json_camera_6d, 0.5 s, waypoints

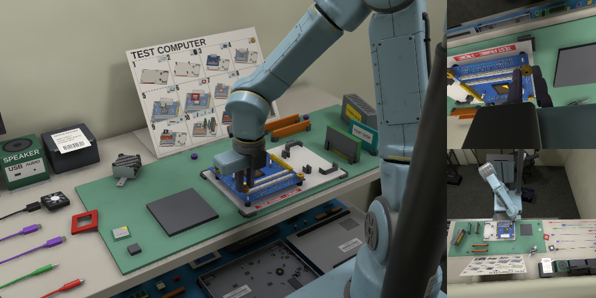R 54 74 968, 1 86 50, -84 28 -46, 16. Base. Camera 625, -2 -86 -50
{"arm": {"position": [0.054, 0.074, 0.968], "rotation": [0.540, 0.417, -0.731, -0.842, 0.280, -0.462], "gripper": 0.016}, "base": [0.000, 0.000, 0.000]}

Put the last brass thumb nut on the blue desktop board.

{"arm": {"position": [0.060, 0.081, 0.971], "rotation": [0.594, 0.392, -0.703, -0.804, 0.308, -0.508], "gripper": 0.007}, "base": [0.000, 0.000, 0.000]}
